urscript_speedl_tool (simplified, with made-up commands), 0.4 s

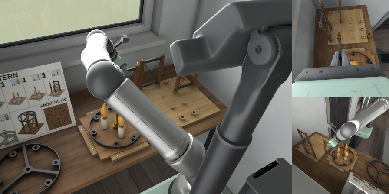R -24 706 945, 49 82 30, 52 -1 -85, 8. Camera 1719, 6 67 74, 100 -10 0

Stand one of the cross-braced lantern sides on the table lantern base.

speedl(in_tool([-0.157, 0.024, -0.088, 0.00, 0.00, 0.00]), a=5)
rq_move(255)
